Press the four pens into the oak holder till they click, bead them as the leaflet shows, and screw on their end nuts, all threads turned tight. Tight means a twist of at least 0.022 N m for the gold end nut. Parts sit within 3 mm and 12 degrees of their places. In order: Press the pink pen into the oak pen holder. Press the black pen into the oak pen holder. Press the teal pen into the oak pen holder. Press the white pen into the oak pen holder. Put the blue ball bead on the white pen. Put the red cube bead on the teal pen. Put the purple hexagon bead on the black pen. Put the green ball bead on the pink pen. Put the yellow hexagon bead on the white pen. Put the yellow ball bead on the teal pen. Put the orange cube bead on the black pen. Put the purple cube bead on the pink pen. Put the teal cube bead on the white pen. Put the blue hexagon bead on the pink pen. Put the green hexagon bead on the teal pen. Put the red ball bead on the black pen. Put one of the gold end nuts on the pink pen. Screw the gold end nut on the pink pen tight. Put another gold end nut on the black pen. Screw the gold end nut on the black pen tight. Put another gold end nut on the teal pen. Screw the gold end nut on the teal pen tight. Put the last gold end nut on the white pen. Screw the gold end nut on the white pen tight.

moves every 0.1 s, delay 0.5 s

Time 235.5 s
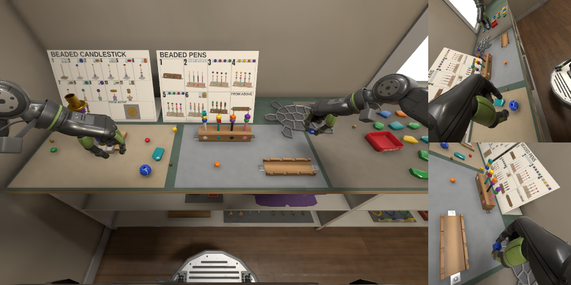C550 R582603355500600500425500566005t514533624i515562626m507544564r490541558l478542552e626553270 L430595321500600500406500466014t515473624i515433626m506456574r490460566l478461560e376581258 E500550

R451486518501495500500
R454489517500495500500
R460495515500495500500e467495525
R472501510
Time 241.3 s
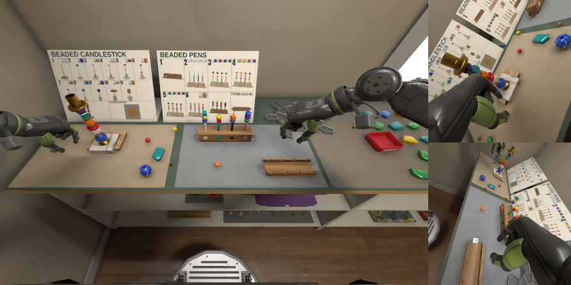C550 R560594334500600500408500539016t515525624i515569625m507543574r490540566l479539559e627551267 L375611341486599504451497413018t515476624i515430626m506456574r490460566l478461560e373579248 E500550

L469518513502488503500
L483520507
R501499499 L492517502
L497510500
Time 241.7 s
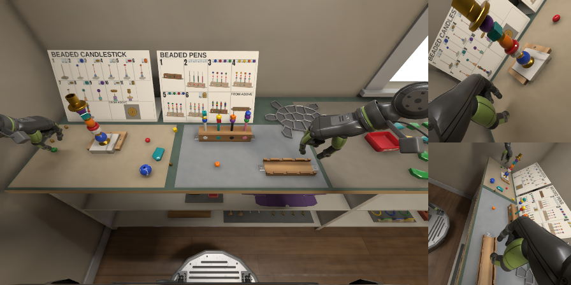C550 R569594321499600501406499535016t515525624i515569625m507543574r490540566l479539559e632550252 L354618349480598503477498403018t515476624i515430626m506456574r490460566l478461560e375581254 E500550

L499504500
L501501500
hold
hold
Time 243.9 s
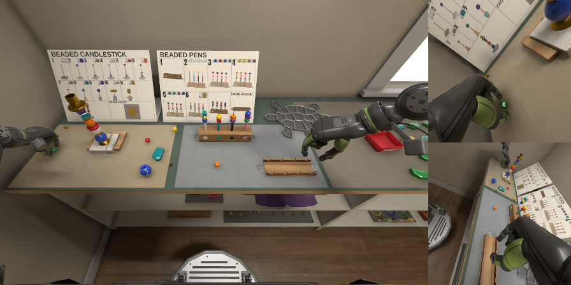C550 R570595320500600499406500535016t515525624i515569625m507543574r490540566l479539559e632550251 L338636355476597501495500400018t515476624i515430626m506456574r490460566l478461560e381585265 E500550

Li500506500
Lt501495500i501506500
Lt501495500i501506500
Li501507500
Lt500497499i500504499
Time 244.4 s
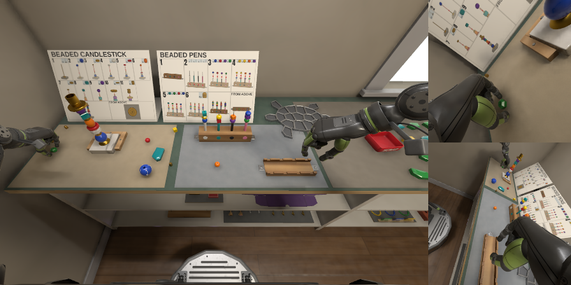C550 R570595320500600500406500535016t515525624i515569625m507543574r490540566l479539559e632550251 L338636355476597501495500400017t515476625i515431626m506456574r490460566l478461560e381585265 E500550

Lt501493498i501508497m500500498r500500498l501500498
Li501508497m500500497r500500497
Lt501490497i502510497l501499497
Lt501491498i501509498m500500497r500500497
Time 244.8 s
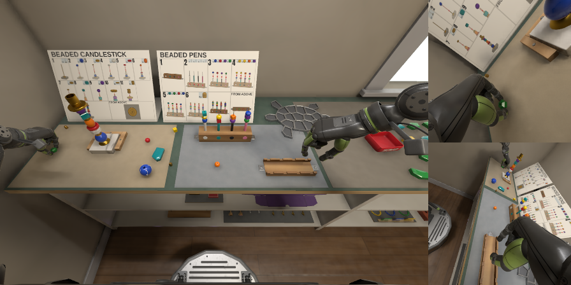C550 R570595320500600499406500535016t515525624i515569625m507543574r490540566l479539559e632550251 L338636355476597501495500400008t515470625i516438626m506456574r490460566l478461560e381585265 E500550

L500499499m500500497r500500497l501500498
Lm500500497l500500498
L501493499t501492498i501508498m500500497r500500497l500500498
L504483498t501494498i501506498m500500497r500499498
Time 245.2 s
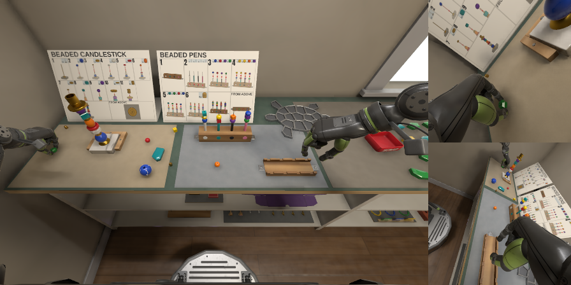C550 R570595320500600499406500535016t515525624i515569625m507543574r490540566l479539559e632550251 L338636355476597501495500400007t515469625i516439626m506456573r490460564l479461558e381585265 E500550

L511471497500501500500m500500498l500499499
L520462494500503500500m500501500
L531464489500507500500t501492499m500500501r500499501
L540474484500513500500
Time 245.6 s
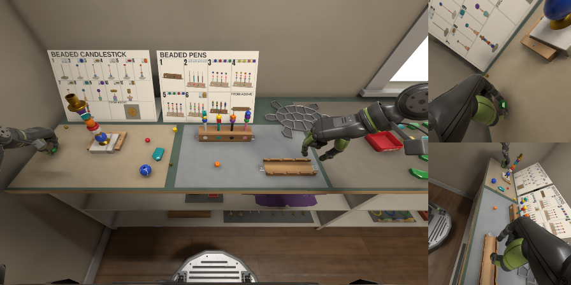C550 R570595320500600499406500535016t515525624i515569625m507543574r490540566l479539559e632550251 L338636355476597501495500400007t515470625i515440626m506456569r490460561l479461555e381585265 E500550

L546483482500516500500
L548488481500517500500t500492498l500500501
L549489480500518500500i501508498r500500499
L549489480500518499500t500491498i501509498m500500499l501500500
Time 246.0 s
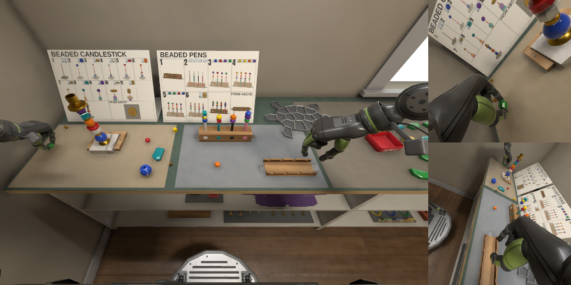C550 R570595320500600499406500535016t515525624i515569625m507543574r490540566l479539559e633550251 L343625354476597502493500400007t515470624i516440626m506456567r490459559l478460554e378583261 E500550

L549489481500517499500m500500498r500499498l501500499
L548489481500517500500i502510497l500500498
L548489481499518500500t501491497m500500498r500499498
L549489483499518499500
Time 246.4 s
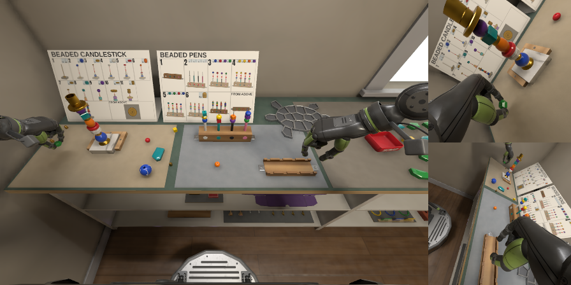C550 R570595320500600499406500535016t515525624i515569625m507543574r490540566l479539559e632550251 L362617347476597507471500404007t515469625i515439626m506456568r490459560l478459554e374581249 E500550

L550488486500517499500
L550488490500518500500
L550488495500518500500e503503519
L551488500500517499500e508509527
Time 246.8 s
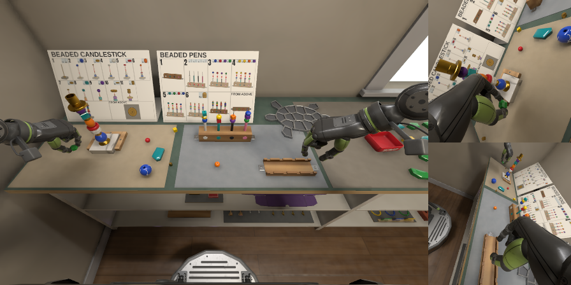C550 R570595320500600499406500535016t515525624i515569625m507543574r490540566l479539559e632550251 L383612339478597513447500415007t514469625i515439626m506456566r490458559l479459554e372579241 E500550

L551488504500517499500t502492498i501507498e512513534
L550488507500517500500t502494499i500505499m500500501r500500501e517514540
L550488508500517500500m500500502r500501502l501500501e521515543
L549488508500517500500t501493498i500506498l501500502
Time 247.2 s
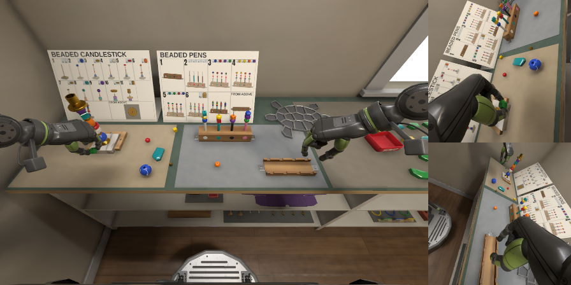C550 R570595320500600500406500535016t515525624i515569625m507543574r490540566l479539559e632550251 L405607334483597518426499432007t514470624i516440626m506456565r490458558l478459553e371578242 E500550

L549488508500517499500t500493499m500500502
L549487508500517499500
L549488507500517500500
L547489507501516500500
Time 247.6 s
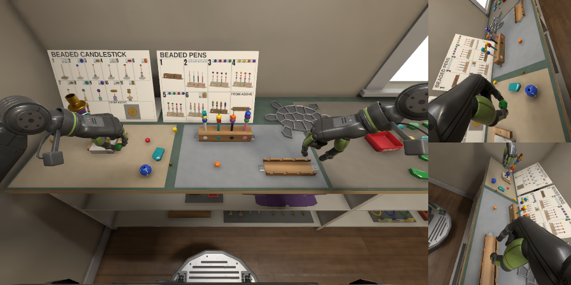C550 R570595320500600499406500535016t515525624i515569625m507543574r490540566l479539559e632550251 L428603335488597521411499454007t515470625i516440626m506456565r490458558l478459553e377583257 E500550

L538490506501513500500
L526493504500509499500
L514496501500505499500
hold
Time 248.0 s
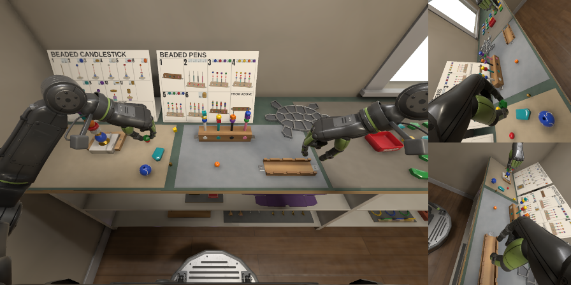C550 R570595320500600499406500535016t515525624i515569625m507543574r490540566l479539559e632550251 L450597339494597523402500478007t515469625i515439626m506456567r490459560l479459554e388587276 E500550

hold
hold
hold
hold
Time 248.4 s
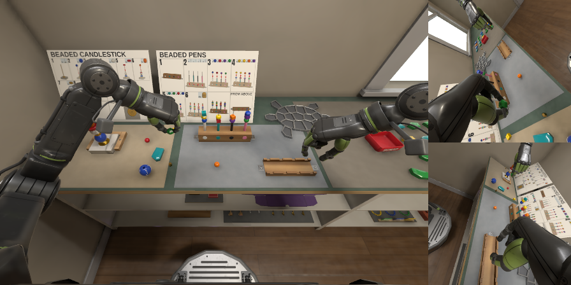C550 R570595320500600499406500535016t515525624i515569625m507543574r490540566l479539559e632550251 L467594342499597524400499498007t515469625i515439626m506456568r490459560l479459554e400586289 E500550

hold
L498499499
hold
L498500499
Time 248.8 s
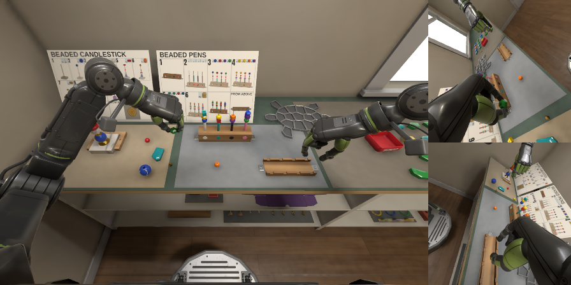C550 R570595320500600499406500535016t515525624i515569625m507543574r490540566l479539559e632550251 L469594342500597525400500500007t515469625i515439626m507456568r490459560l479459554e401586290 E500550

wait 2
B500499500
B502492500
B507480500
B511467500
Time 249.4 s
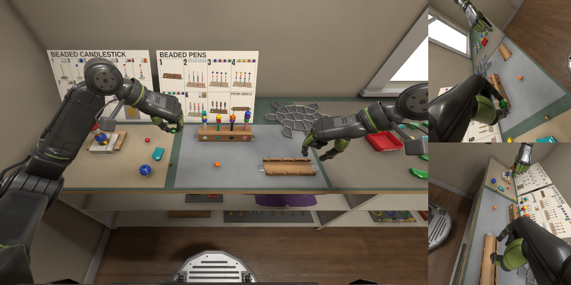C550 R570595320500600499406500535016t515525624i515569625m507543574r490540566l479539559e632550251 L469594342500597525400500500007t515469625i515439626m506456568r490459560l479459554e401586290 E500550

B514457500
L506499501 B516450500
B517450500
B515455500
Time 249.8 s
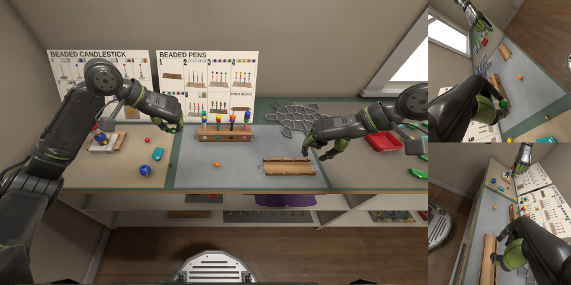C550 R570594320500600500406500535016t515525624i515569625m507543574r490540566l479539559e633550251 L469594342500597525400500500007t515469625i515439626m506456568r490459560l479459554e402586290 E500550

B512463500
B508475500
B504489500
hold
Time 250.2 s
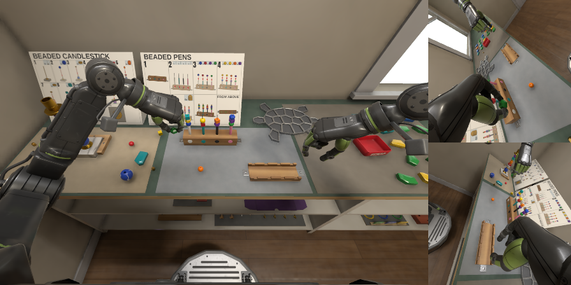C550 R570595320500600499406500535016t515525624i515569625m507543574r490540566l479539559e633550251 L469594342500597525400500500007t515469625i515439626m506456568r490459560l479459554e402586290 E500550

hold
hold
hold
hold
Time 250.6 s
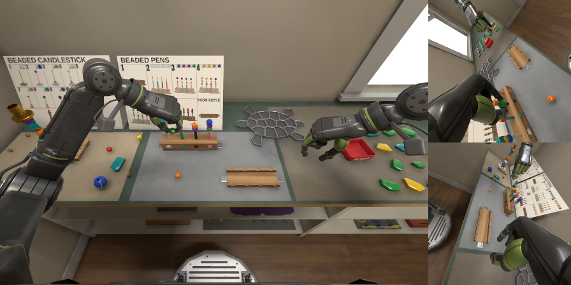C551 R569595320499600499406500535016t515525624i515569625m507543574r490540566l479539559e630550250 L467594342499597524400500500007t515469625i515439626m506456568r490459560l479459554e398586289 E500550

hold
hold
hold
L498499508
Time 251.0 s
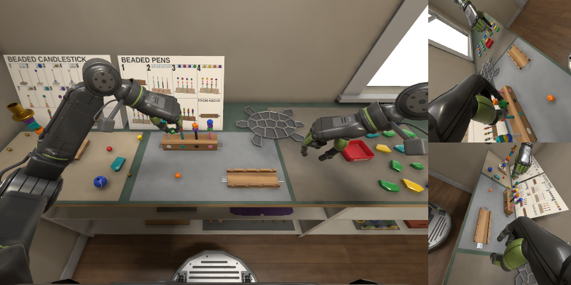C550 R570594320500600500406500535016t515525624i515569625m507543574r490540566l479539559e633550251 L468594342500597525400500500007t515469625i515439626m506456568r490459560l479459554e401586290 E500550

L499498519
L500497531
L500498538500501500500t499493498r500500501
L500503534
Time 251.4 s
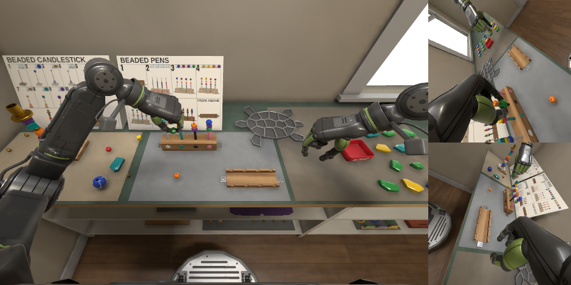C550 R570595320500600499406500535016t515525624i515569625m507543574r490540566l479539559e632550251 L469594342500597525400500500007t515469625i515439626m506456568r490459560l479459554e400586290 E500550

L499508525
L498508513t501493498
L499506503t501494498
L499504498
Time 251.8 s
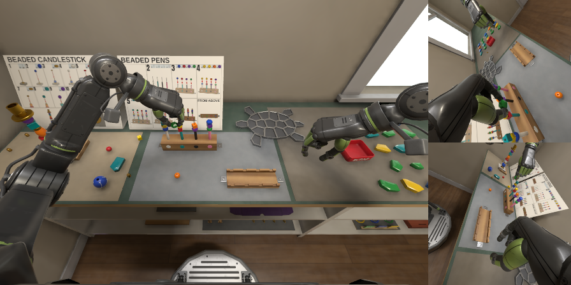C550 R570594320500600500406500535016t515525624i515569625m507543574r490540566l479539559e632550251 L469593351500597524400500500007t515469625i515439626m506456568r490459560l479459554e404584294 E500550

hold
L499499499
hold
hold
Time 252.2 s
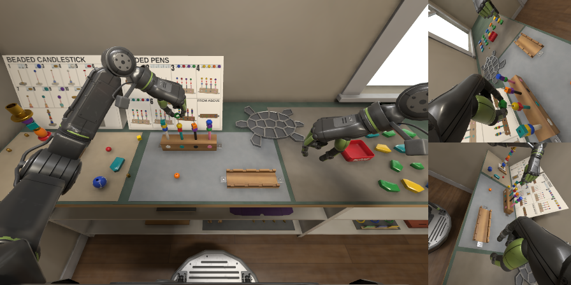C550 R570595320500600499406500535016t515525624i515569625m507543574r490540566l479539559e632550250 L469596362500597524400500501007t513469625i515439626m507456568r490459561l479459555e409582298 E500550

L499501499
L499503499
L499504499
L499505499
L499509499
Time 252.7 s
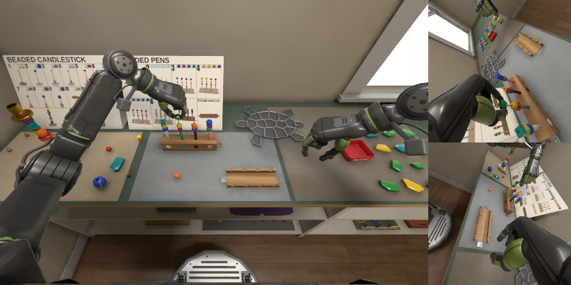C550 R570595320500600499406500535016t515525624i515569625m507543574r490540566l479539559e632550251 L469598362500597524400500501007t514469624i515439626m507456568r490459561l479459555e409582298 E500550

L499511499
L499509499
L499505499
L499502499
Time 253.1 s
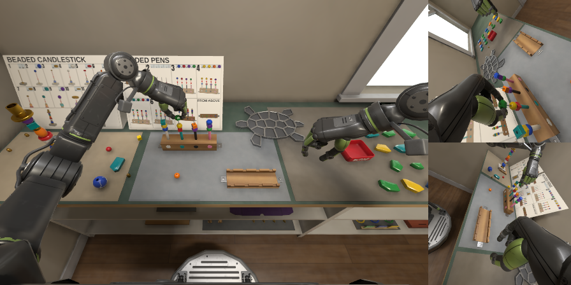C550 R570595320500600499406500535016t515525624i515569625m507543574r490540566l479539559e632550251 L469599362500597525400500501007t514469624i515439626m507456568r490459561l479459555e409583297 E500550

hold
Lt502493499
hold
Lt502495499i501505499
